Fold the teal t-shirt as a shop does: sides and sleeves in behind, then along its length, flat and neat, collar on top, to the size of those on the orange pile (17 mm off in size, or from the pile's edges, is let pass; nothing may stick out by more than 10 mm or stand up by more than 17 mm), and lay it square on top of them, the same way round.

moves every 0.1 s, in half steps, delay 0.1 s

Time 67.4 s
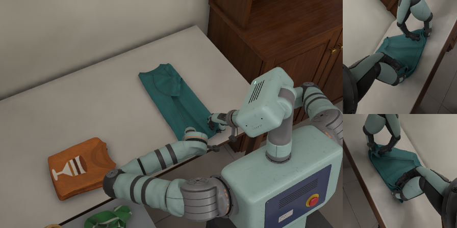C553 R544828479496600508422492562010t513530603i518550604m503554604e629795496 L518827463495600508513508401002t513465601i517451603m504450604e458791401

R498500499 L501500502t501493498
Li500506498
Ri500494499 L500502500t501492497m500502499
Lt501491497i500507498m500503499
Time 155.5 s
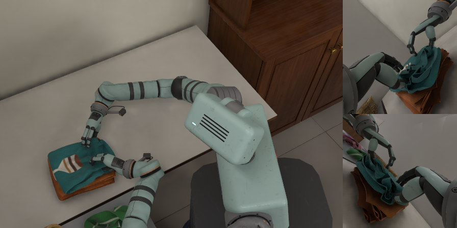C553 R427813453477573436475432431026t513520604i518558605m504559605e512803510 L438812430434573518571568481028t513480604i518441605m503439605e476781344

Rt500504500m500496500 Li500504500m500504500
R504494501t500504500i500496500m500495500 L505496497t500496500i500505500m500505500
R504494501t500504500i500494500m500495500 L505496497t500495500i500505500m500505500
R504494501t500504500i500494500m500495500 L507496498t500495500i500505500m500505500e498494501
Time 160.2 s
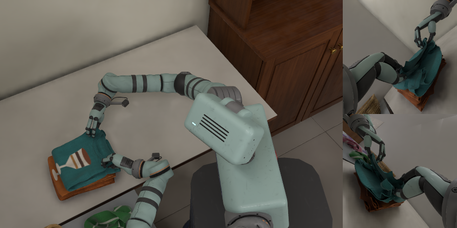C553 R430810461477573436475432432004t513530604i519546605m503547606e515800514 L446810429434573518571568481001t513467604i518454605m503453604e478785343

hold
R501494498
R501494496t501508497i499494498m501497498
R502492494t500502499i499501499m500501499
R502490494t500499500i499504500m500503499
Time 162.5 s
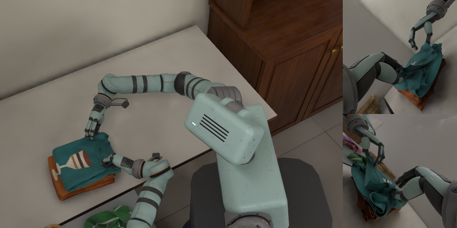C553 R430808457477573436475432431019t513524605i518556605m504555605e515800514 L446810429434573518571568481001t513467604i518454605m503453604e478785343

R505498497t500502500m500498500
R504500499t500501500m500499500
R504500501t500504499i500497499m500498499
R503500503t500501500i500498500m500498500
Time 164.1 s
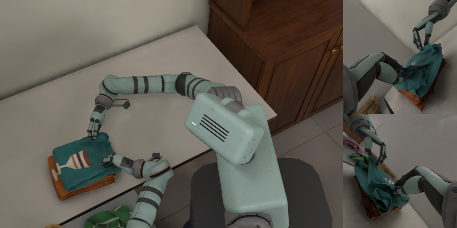C553 R431809458477573436475432431000t512531606i519543606m503542607e516801514 L446810429434573518571568481001t513467604i518454605m503453604e478785343

Rt502522493i498488495m501493496
hold
Rt502522493m501492496
Rm500491496
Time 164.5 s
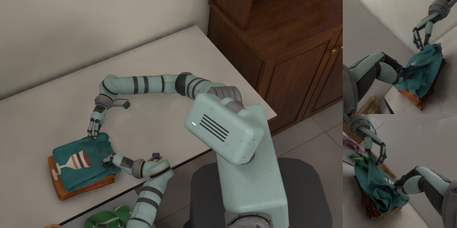C553 R431809458477573436475432431000t513532606i521543606m504543607e516801514 L446810429434573518571568481001t513467604i518454605m503453604e478785343

Rt501521493
R502494499502498501500t501516495i496492497m500494497
R501494496504494499500t501511497i497495498m500496497
R499494496505490497500t500501498i498502499m500503498
R499492496507488498500t501505498i499500500m500499498
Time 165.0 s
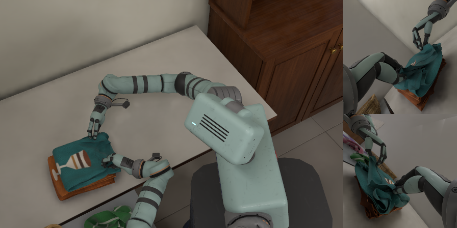C553 R431809458479574436477433429000t512531606i519543606m503543607e513799514 L446810429434573518571568481001t513467604i518454605m503453604e478785343

R500492494511488499500t502502497i499508500m500504498
R500492494511486497500t502505497i499503499m500501499
R502494494511486497500t502498497i499507497m500507499
R502496494513488498500t501490498i499512496m500510500
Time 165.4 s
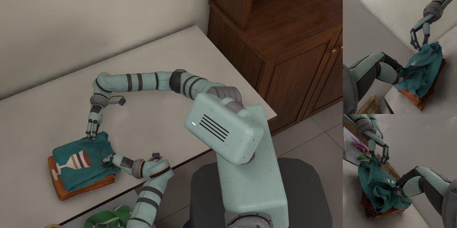C553 R430808457487579440483439423001t512533604i517547605m503546605e508795514 L446810429434573518571568481001t513467604i518454605m503453604e478785343

R502498494515490498500t501482499i500519497m500515501
R502500494520492498500t500486501i501512501
R502502492524492497500t499493502i501504503
R502502492526492497500e475466501
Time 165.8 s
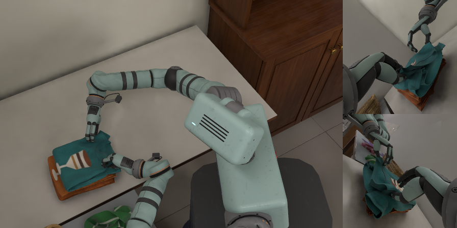C553 R430809456493587450488450414032t513518603i517564603m503561605e503790514 L446810429434573518571568481001t513467604i518454605m503453604e478785343

R502502492528492496500e473466500
R504502493530492497500
R502504492528494498500
R502502494523494499500 L502496499
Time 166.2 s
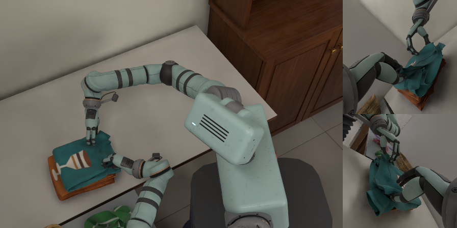C553 R431811456498595470492470405032t512517605i518562605m503562605e499784514 L446810429434573518571568481001t513467604i518454605m503453604e477785343

R504500495517496499500
R504498495510498501500
hold
R502496499502500501500
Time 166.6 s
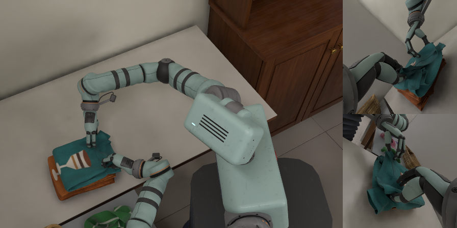C553 R431812455499598480495480402032t512517605i518562605m503562605e497782513 L446810429434573518571568481001t513467604i518454605m503453604e477785343

hold
hold
R502496499498500499500t500501500i500499500m500499500
R502496501496500501500t500503500i500498500m500497500
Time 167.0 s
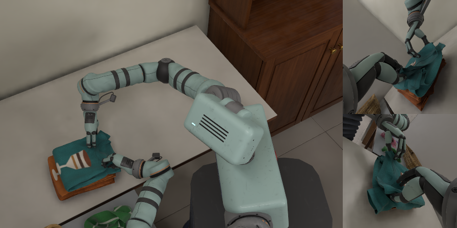C553 R431812455499598480495480402032t512517605i518562605m503562605e497782513 L446810429434573518571568481001t513467604i518454605m503453604e477785343

R501496502494502500500t500503500m500499500
R501496502489504501500t501507498i500496499m500498499
R503496503487504502500t500504500i500496500m500496500
R503496503485504500500t500502500i500499500m500499500
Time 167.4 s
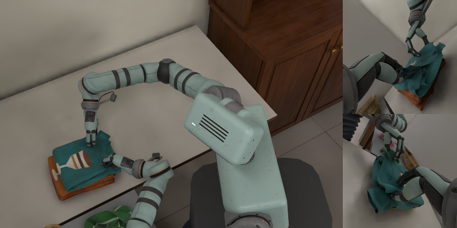C553 R431812456498596473493473404023t513523604i518558605m503559605e499784514 L446810429434573518571568481001t513467604i518454605m503453604e478785343

R503496503485504500500t500504500i500498500m500498500
R503498503485504502500t500502500i500497500m500496500
R503498503484506504500t500503500i500496500m500495500
R503496505484508504500t500502500i500496500m500495500
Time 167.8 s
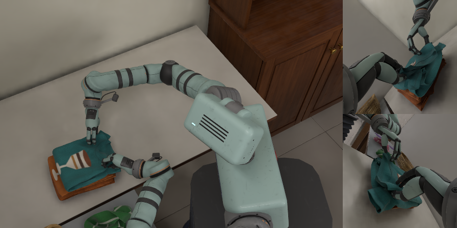C553 R431812457496593463490463408018t513525604i518555605m503555605e502787515 L446810429434573518571568481001t513467604i518454605m503453604e477785343

R503496505480508502500t500503500i500496500m500495500
R503496503479510502500i500496500m500495500
R503496503478512504500t500503500i500496500m500496500
R503496505480510504500t499503500i500496500m500495500
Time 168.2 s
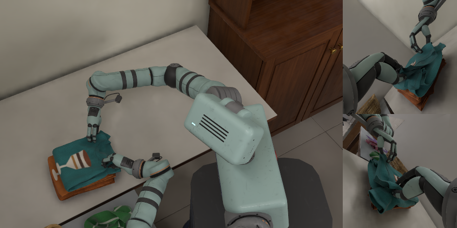C553 R431811457491586450485449415010t513528604i518551605m503549605e507792515 L446810429434573518571568481001t513467604i518454605m503453604e478785343

R503498503482510505500t499503500i500496500m500495500
R504498501482508505500t500503500i500496500m500495500
R504498501487506502500t500504500i500495500m500494499
R502498501493504502500t500504500i500495500m500494499
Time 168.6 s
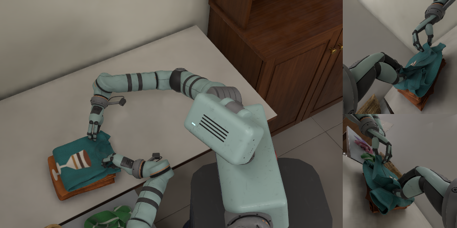C553 R431811458485578439480437425002t513530605i518546606m503544606e511798514 L446810429434573518571568481001t513467604i518454605m503453604e477785343

Rt500505500i500494499m500494499
R503496497t500502499i500493498
Rt500506498i499496498m501497498
Rt501512496i499493497m501495497
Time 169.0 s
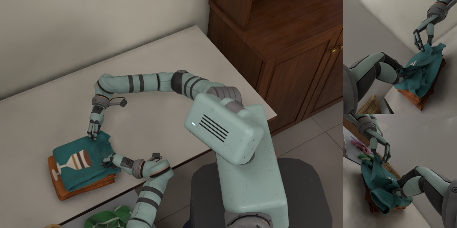C553 R431811458484577438480436426002t513528605i518543606m503542607e512798514 L446810429434573518571568481001t513467604i518454605m503453604e478785343

Rt501517495i499491497m501494497
Rt501518494i499490496
Rm501493496
hold
hold
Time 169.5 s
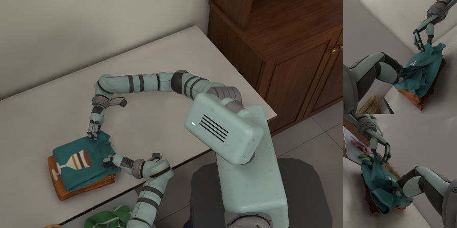C553 R431811458484577438480436426001t513530605i518544606m503543607e512798514 L446810429434573518571568481001t513467604i518454605m503453604e477785343

hold
R502492499
R502488501498500501500 L502496499
R502488501
R502488501498500501500
R499490502496502501500e497512489 L502496499
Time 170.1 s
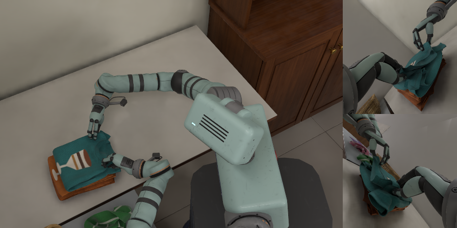C553 R431810458483576437481435427001t513530605i518544606m503543607e512798514 L446810429434573518571568481001t513467604i518454605m503453604e477785343

R501496504e500518485 L504496499
R503498505498504501500 L506496500501500502500
R502496507496506501500 L508496500
R502496507496508501500 L508498500501500502500
